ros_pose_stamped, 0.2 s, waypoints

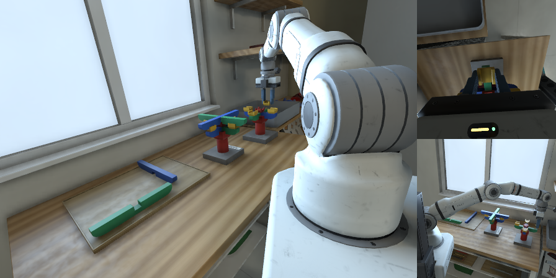R 231 -720 173, 0 -1 -100, -92 39 0, 33. Base. Camera 150 319 371, 36 -87 -35, -93 -35 -11
pose: {position: {x: 0.2308, y: -0.7196, z: 0.1726}, orientation: {x: 0.550, y: -0.835, z: 0.003, w: 0.001}}
gripper: {position: 0.0332}
base: {forward: 0.0000, left: 0.0000, turn_left: 0.000}

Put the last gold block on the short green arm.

pose: {position: {x: 0.2350, y: -0.7138, z: 0.1686}, orientation: {x: 0.551, y: -0.834, z: 0.005, w: 0.003}}
gripper: {position: 0.0011}
base: {forward: 0.0008, left: 0.0000, turn_left: 0.000}
